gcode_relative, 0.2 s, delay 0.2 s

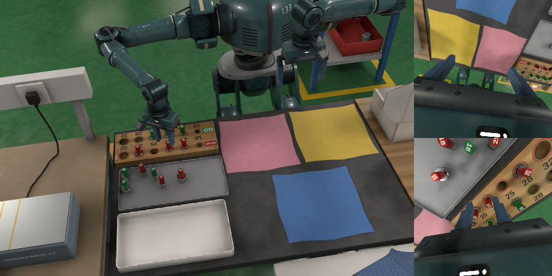R 363 -401 99, 0 0 -100, -56 -83 0, 40. L 415 23 315, 0 0 -100, 0 -100 0, 110. Base. Camera 1358 -334 1097, -70 5 -72, 15 99 -7

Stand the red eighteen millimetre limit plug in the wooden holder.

T1 G91 G1 X30.3 Y-8.0 Z-1.0 A0.1 B0.1 C6.6 S40.0
